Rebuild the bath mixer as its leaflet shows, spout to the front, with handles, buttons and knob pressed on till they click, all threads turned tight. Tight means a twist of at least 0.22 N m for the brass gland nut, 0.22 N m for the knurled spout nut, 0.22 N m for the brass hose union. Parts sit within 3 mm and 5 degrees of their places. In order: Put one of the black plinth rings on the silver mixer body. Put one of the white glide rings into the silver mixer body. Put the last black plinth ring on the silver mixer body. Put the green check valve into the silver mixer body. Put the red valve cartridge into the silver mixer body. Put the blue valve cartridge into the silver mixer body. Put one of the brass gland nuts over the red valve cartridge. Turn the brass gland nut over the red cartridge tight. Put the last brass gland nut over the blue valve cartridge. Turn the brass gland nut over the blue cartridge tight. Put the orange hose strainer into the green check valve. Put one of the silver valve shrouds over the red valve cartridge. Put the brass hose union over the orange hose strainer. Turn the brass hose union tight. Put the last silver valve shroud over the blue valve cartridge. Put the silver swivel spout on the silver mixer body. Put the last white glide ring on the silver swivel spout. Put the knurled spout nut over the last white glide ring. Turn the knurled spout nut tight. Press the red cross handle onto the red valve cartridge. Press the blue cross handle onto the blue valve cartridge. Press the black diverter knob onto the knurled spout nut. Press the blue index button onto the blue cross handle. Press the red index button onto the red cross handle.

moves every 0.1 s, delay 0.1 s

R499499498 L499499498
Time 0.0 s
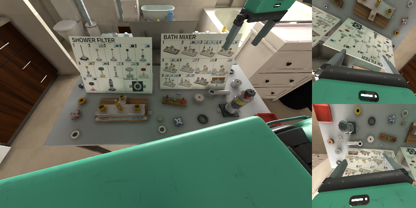C558 R575553344500600500403500476110e642506279 L451547372499600499403499476110e397505298

hold
R501499498
R503499498500501500500
R504500498500502501500
R506500498501503501500e503503496
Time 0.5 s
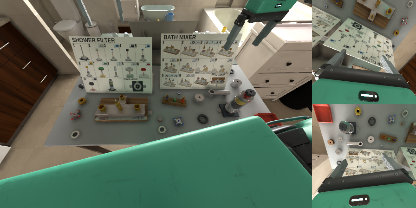C558 R576553343499600500403499477110e643507278 L451547372499600499403499476110e397505298

R508500498501503502500e504503493
R510501497500504502500e505505493
R511502497500504502500e506508493
R512503497500505502500e507510492
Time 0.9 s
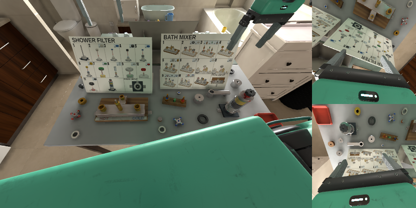C558 R580554343496600501402497482110e645510275 L451547372499600499403499476110e396505298

R513504497500505503500e508511491
R513505496500505504500e509513491
R513506496500505504500e509515491
R512507496500505504500e509517492
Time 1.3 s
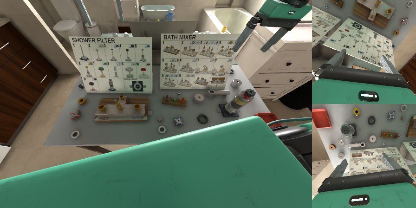C558 R585556342491600501401492489110e648515271 L451547372499600499403499476110e396505298

R511509497500506504500e509519493
R510510497500505505500e508521494
R508512497499504505500
R505513497499504505500
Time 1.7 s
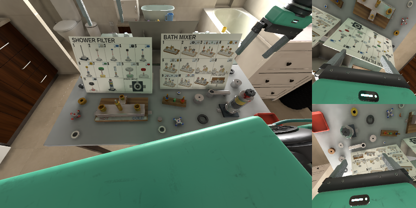C558 R590561342483599501401483497110e653526267 L451547372499600499403499476110e396505298

R503514498498504506500e507526501
R500514499498503506500e506529505
R497515500498501505500e505529508
R494515501499501505500e503529510
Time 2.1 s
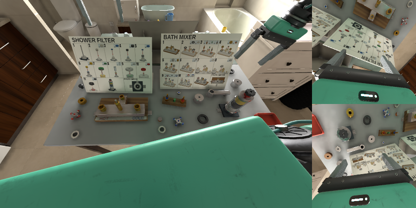C558 R591568342475597500403475502110e656537267 L451547372499600499403499476110e396505298

R490514502498500505500e502528513
R487513502498499504500e500528518
R484513503498498504500e499527520 L499499499
R481511504499497503500e497524522
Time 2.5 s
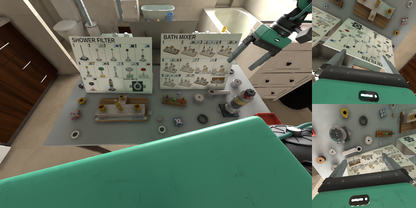C558 R586574343468595497405468501110e656548273 L451547372499600499403499476110e396505298

R479510505499497502500
R477508505499496502500e493518525
R476506505499496501500e492513526 Le502500502
R476505504499496500500e491509528
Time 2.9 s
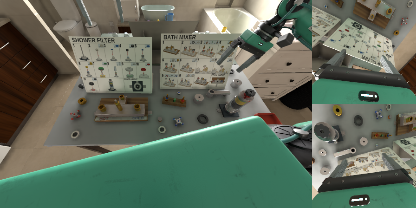C558 R578578346466594494406465498110e655554280 L451547372499600499403499476110e396505298

R473503505500495499500e489505530 Le503501502
R474501505500494498500e489501530
R477499504501495497500e489498527
R478499503501495496500e488495525 Le502500502
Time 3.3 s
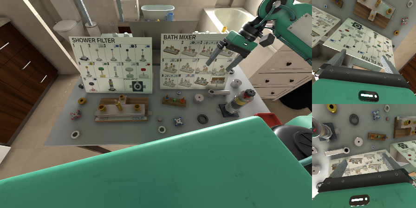C558 R568579348468594491406467491110e651556291 L451547372499600499403499476110e397505298

R479498502501495496500e488491524 Le503501502
R481496502502496495500e487490522
R483495502502496494500e488486520
R485495502502497494500e488486519
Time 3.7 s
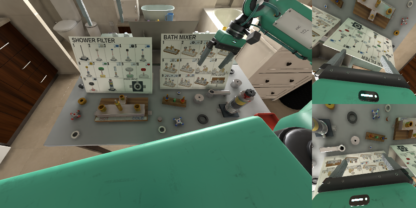C558 R559578350477597491405476483110e645551303 L451547372499600499403499476110e397504298

R487495502503497494500e487483517
R489495501503497494500e489484514
R490494501503498494500e489484513
R492494501502499494500e490482511
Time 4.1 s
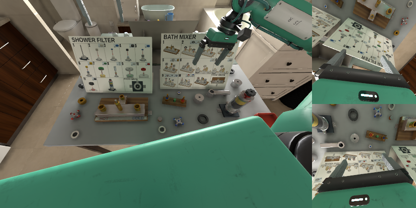C558 R555576351486599494403485479110e640544308 L451547372499600499403499476110e397504298

R494494501502499494500e491483509
R495494501503499495500e490483508
R496495501503499495500e493487506
R497495501502499496500e493487505
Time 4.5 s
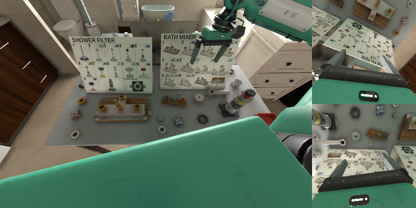C558 R553575352494600497403493477110e637537311 L451547372499600499403499476110e397504298

R498495500502500496500e493489505
R498495500502500497500e494490504
R498497499501500497500e496492503
R499497500501500498500e497494502
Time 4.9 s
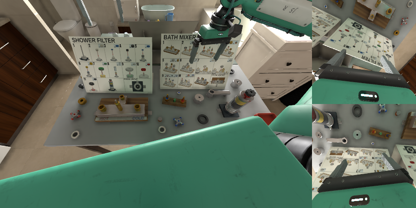C558 R552574353499600499403499477110e635533312 L451547372499600499403499476110e397504298

hold
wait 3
R499498498
R498498497
R498498497
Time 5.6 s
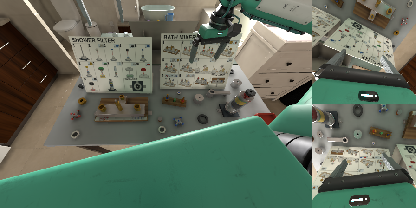C558 R552573353500600500403499477110e635532312 L451547372499600499403499476110e397504298

hold
hold
R501498500500501499466
R510495505500507499500
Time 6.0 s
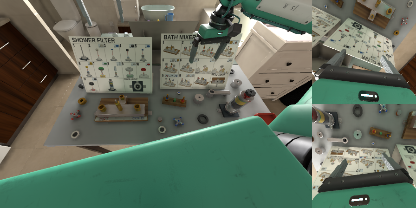C558 R552573353500600500403500477102e635532312 L451547372499600499403499476110e397504298

R520491511500514500500
R533487518500523500500
R542484523501529500500
R545483526501532500500e509500487
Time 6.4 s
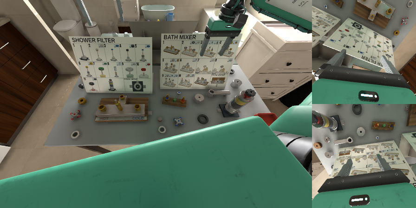C558 R563569359500600500400500502076e638534309 L451547372499600499403499476110e397504298

R546483526500533499500
R545482526500532499500
R546482527500533499500
R546482527501533499500
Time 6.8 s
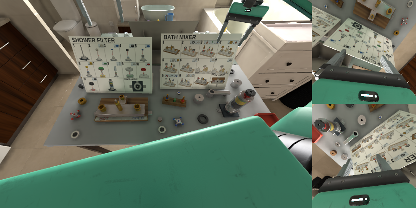C558 R582562370500600500412500548076e641534304 L451547372499600499403499476110e397504298

R546482526501532499500
R545482526501532499500e495492505
R545482527500533499500e493489506
R545481527501533499500
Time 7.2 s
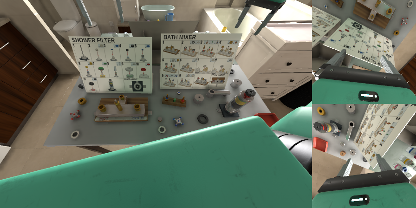C558 R604554384499600500449500586076e640532304 L451547372499600499403499476110e396504297

R546482526501532499500
R546482526501533498500
R545485527501534498500
R542498525501533499500
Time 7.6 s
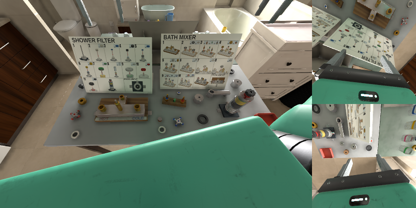C558 R624547396500600500496500600076e635528310 L451547372499600499403499476110e396504297

R537514522501529499500
R526533515501518499500
R513547507e505515501
R505554502500501499500
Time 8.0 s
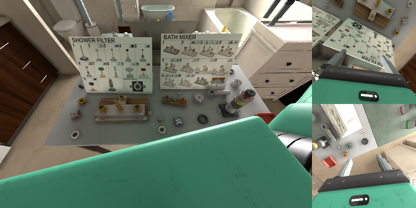C558 R636557402500600500524500597076e633529313 L451547372499600499403499476110e397504297

R500555499
R498555499
R499555499
R499555499
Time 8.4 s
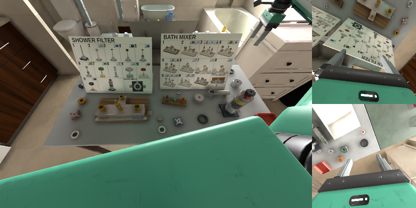C558 R636581403500600500524500597076e637538311 L451547372499600499403499476110e396504297

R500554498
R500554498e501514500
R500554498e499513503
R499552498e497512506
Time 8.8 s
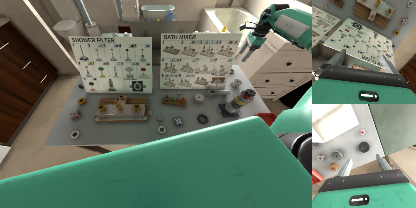C558 R636608403500600500524500597076e639546310 L451547372499600499403499476110e396504297

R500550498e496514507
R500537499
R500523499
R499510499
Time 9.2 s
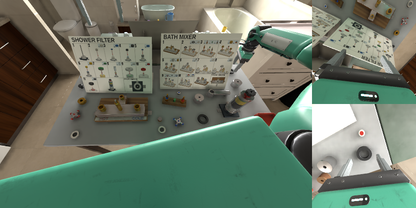C558 R636625403500600499524501597076e638551311 L451547372499600499403499476110e396504297

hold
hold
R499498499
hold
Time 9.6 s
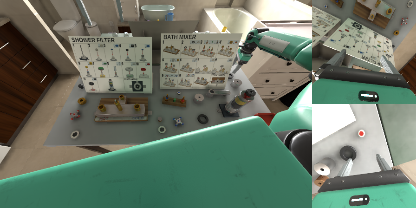C558 R636626403500600500524500597076e638551311 L451547372499600499403499476110e396504297

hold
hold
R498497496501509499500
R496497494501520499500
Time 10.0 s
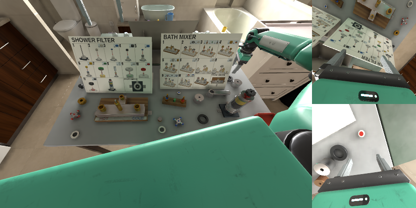C558 R636626403500600500525500597076e638551311 L451547372499600499403499476110e396504297

R495496492500532500500
R494495490500541500500
R493495490501544500500
R493495490501545500500
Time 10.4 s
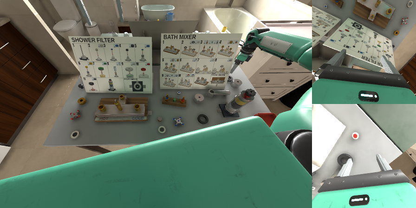C558 R634625399501600500574499567076e641551307 L451547372499600499403499476110e396504297

R493495490500544500500e502496496
R493495490500545500500e502495496
R493495489500545500500
R493496489500545500500
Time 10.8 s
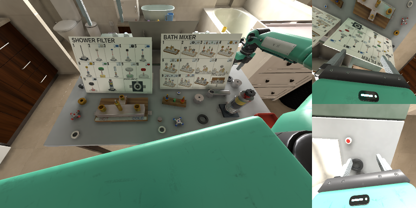C558 R632624396500600500599499516076e643550305 L451547372499600499403499476110e396504297

R493496490501544500500
R494496490501544500500
R495497491500542500500
R495500493500537500500
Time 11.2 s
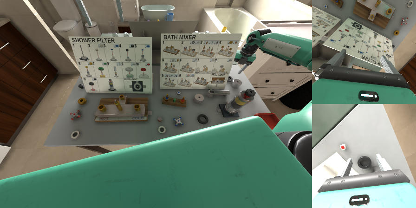C558 R629623392500600501588500452076e645551301 L451547372499600499403499476110e396504297

R497507495500522500500
R498511496500508500500
R498508497
R498503498
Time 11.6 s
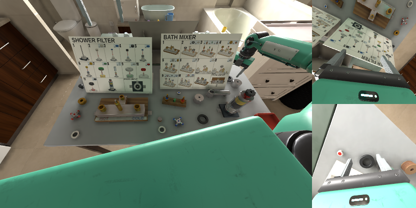C558 R628626391500600500572500430076e646552300 L451547372499600499403499476110e396504297

hold
hold
hold
R497494495496495503500e496496506
R495491490491489506500e494496510
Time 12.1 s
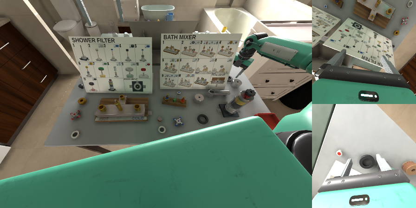C558 R628627391500600500572500431076e646552300 L451547372499600499403499476110e396504297

R492489487487483509500e491497514
R492491486486481511500e489497517
R494498490490487508500
R497506494
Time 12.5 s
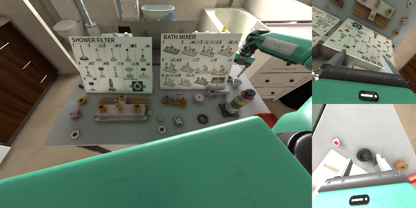C558 R625623386489597481587500450076e643550305 L451547372499600499403499476110e396504297

R499507497
hold
R499500499
R499499499
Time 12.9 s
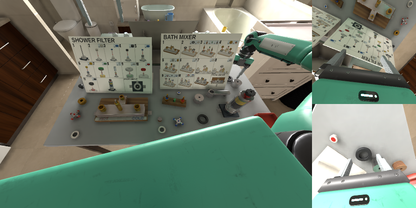C558 R625626385488597479588500452076e642550306 L451547372499600499403499476110e396504297

hold
hold
hold
R500505499
R500511499
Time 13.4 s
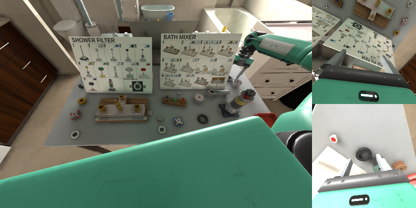C558 R625626385488597479588500452076e642551306 L451547372499600499403499476110e396504297

R499512499
R499509499
R499504498
hold
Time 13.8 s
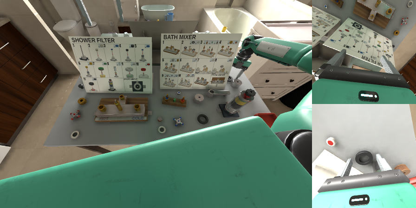C558 R625631385488597479588500452076e642552307 L451547372499600499403499476110e396504297

hold
R500499499500500500460
R500499499500500500460
R499499499500500500460
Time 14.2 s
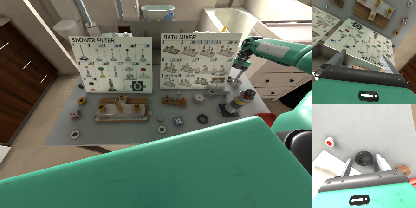C558 R625631385488597479588500452062e642552307 L451547372499600499403499476110e396504297

R499498499500500500460
R499498499500500500490
R499498499500500500490
R499498499501500500490
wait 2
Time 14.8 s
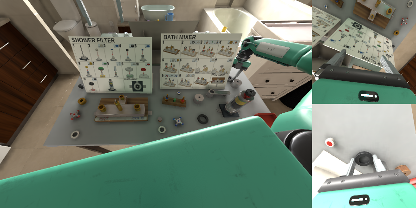C558 R625631385488597479588500452055e642552307 L451547372499600499403499476110e396504297

hold
hold
R501487498
R505475498499500499500
R518465497
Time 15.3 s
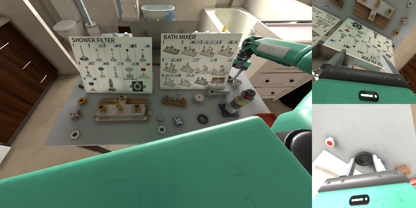C558 R625630385488597479588500452055e642552306 L451547372499600499403499476110e396504297

R530461493500500500500
R531462483
R525464473
R511469461
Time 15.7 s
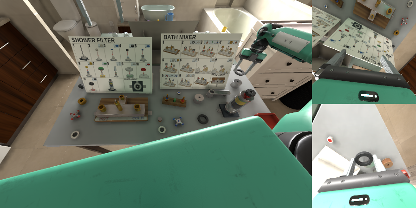C558 R637613380488597479588500452055e648550296 L451547372499600499403499476110e396504297

R497475453
R486480450
R478484452499498501500
R468486457498492501500
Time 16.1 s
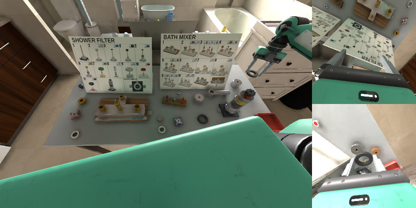C558 R636603362489597480588500452055e655555278 L451547372499600499403499476110e396504298

R460489463498484500500
R453491473499477500500
R448494480499472501500
R446495485499471501500
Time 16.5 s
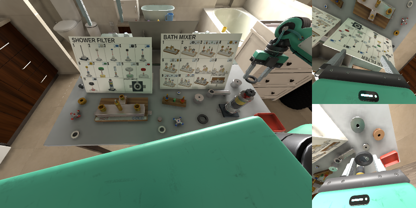C558 R619599348495597477597499476055e656556276 L451547373499600499403499476110e396505298

R446496488499471501500
R445496489500471501500
R445497489500472501500e488484532 Le502501502
R445496489499472501500
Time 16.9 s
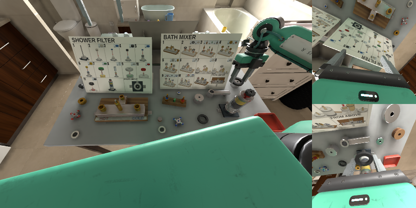C558 R600598344504597476599499513055e654553283 L451547372499600499403499476110e397504298

R446495490499472501500
R445497489499472501500
R445496490500472501500e473479543
R445496490500472501500e469477544
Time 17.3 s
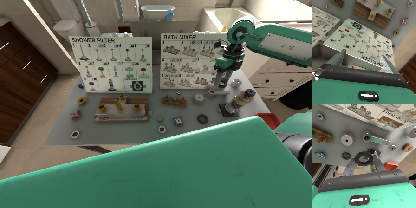C558 R574597339514597479583500556055e644543303 L451547372499600499403499476110e397505298

R445496490500472501500e465479544
R445496490500472501500e460480544
R445496490500472500500e455483544
R445496491500472501500e451483541
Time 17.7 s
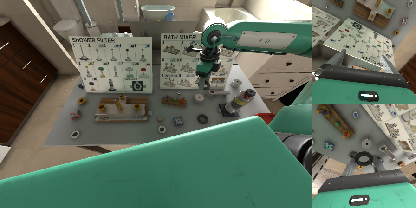C558 R555595336520597486558500582055e632537316 L451547372499600499403499476110e397504298

R445497490500472501500e448484538
R445496490500472501500e444487535
R445496490500472500500e443489532
R444497491499472500500e441491528
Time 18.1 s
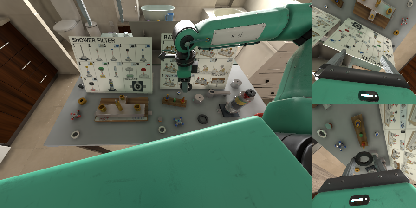C558 R532594332524597495520500598055e611530333 L451547372499600499403499476110e397504298

R445497491500472501500e442493523
R445497491500472501500e443495519
R445496491500472501500e442497515
R445497490500472501500e443499511
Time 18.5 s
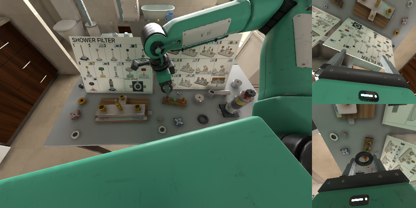C558 R509593329524597505478500598055e586526343 L451547372499600499403499476110e397504297

R445496491500473501500e445499507
R445496491500472500500e445499504
R445496491500472500500e447501501
R445497490500472501500e450502498
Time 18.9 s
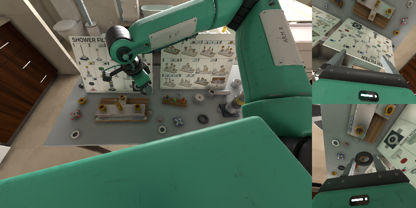C558 R483592325520597515437501577055e556525346 L451547372499600499403499476110e397504297

R444497490500472501500
R444497490500472501500
R445497491500472501500
R445497491500471501500
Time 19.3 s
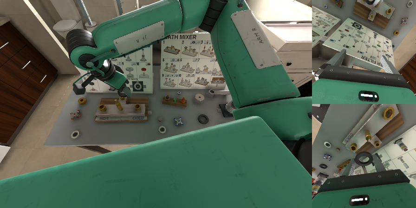C558 R462591321513597520413501550055e540525344 L451547372500600499403499476110e397504298

R446499491500471501500
R449507491500473501500
R454518491500477501500
R472533495501486501500
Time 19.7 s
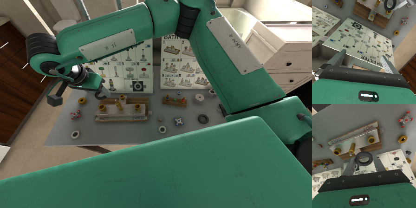C558 R439591317504597523401501510055e522529340 L451547372500600499403499476110e398504298

R490542499
R501537501
R503524500
R502511499
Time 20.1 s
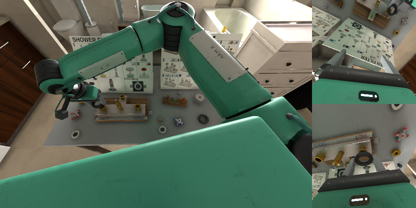C558 R431608316500597524400500498055e515538339 L451547372500600499403499476110e398504297

hold
hold
hold
hold
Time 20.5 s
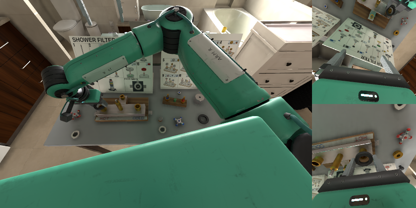C558 R431610316500597524400500498055e515539339 L451547372500600499403499476110e398504297

hold
R502499500
R503499500
R503499500
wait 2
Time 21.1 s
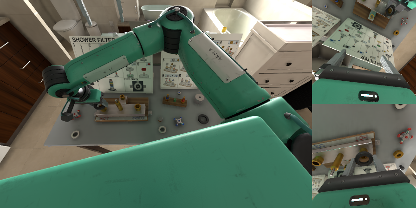C558 R431610316500597524400500498055e515539339 L451547372500600499403499476110e398504298

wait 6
R501500499
R501502499
R501504498500500501500
R501505498
